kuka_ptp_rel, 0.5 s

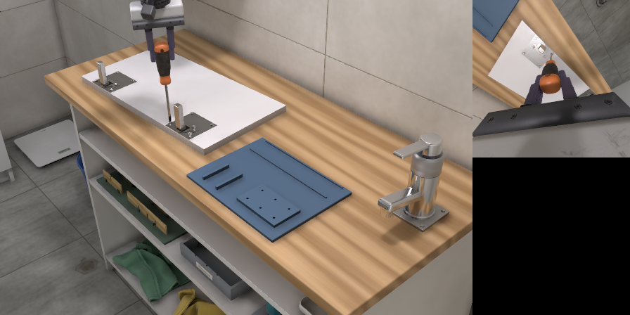R joints -72 111 94 82 69 89 -88, 739 287 202, 1 0 -100, -98 18 -1, 31. Torso joints 608. Camera 481 -944 778, 27 78 -57, 94 -35 -4

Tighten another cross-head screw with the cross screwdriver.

PTP_REL {A1 -0.09, A2 -2.31, A3 -1.89, A4 0.12, A5 2.48, A6 1.44, A7 -1.92}
GRIP(21.7)
